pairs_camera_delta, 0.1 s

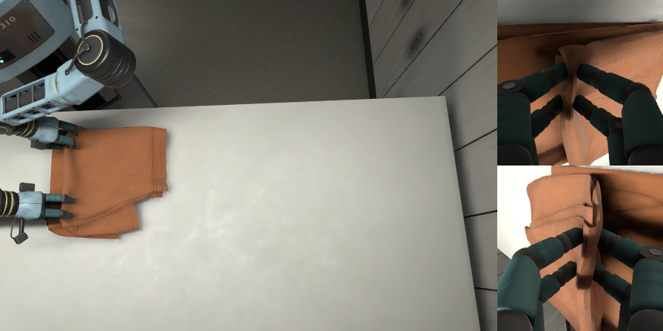R -463 111 1109, 65 14 75, -76 17 63, 4, tips 19 -3 129, 19 17 129, -19 12 128, -19 -9 128. L -468 -69 1150, 40 18 90, 91 -12 -39, 3, tips 18 4 128, 19 -15 130, -19 -20 129, -19 -2 128. Base. Camera 1188, 0 -22 -98

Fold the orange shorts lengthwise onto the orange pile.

R: position x=-17 y=+3 z=+14 rotation rx=-0.1 ry=-0.2 rz=-0.1 grip=-4 thumb thumb_x=-1 thumb_y=+22 thumb_z=-14 index index_x=+0 index_y=-32 index_z=-17 middle middle_x=+0 middle_y=-26 middle_z=-15 ring ring_x=+0 ring_y=+24 ring_z=-16 | L: position x=-18 y=+4 z=+13 rotation rx=+0.1 ry=-0.9 rz=+0.2 grip=-3 thumb thumb_x=+1 thumb_y=-18 thumb_z=-12 index index_x=+0 index_y=+33 index_z=-21 middle middle_x=+0 middle_y=+29 middle_z=-14 ring ring_x=+0 ring_y=-28 ring_z=-23 | base forward=+0 left=+0 turn_left=+0.0
